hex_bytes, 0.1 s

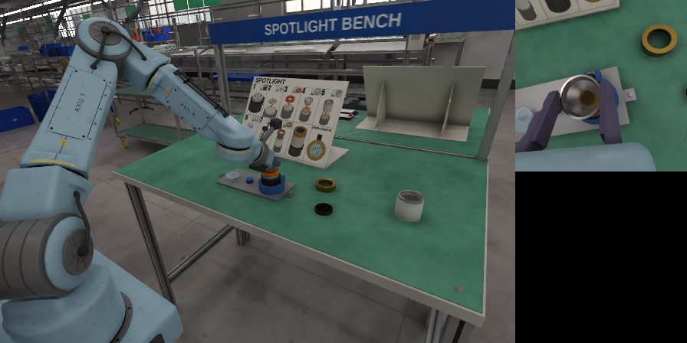R 23 353 736, 49 61 62, 79 -1 -62, 47. Base. Camera 457, -4 46 89, 100 8 0

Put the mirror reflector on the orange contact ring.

800800800800800800227800800800
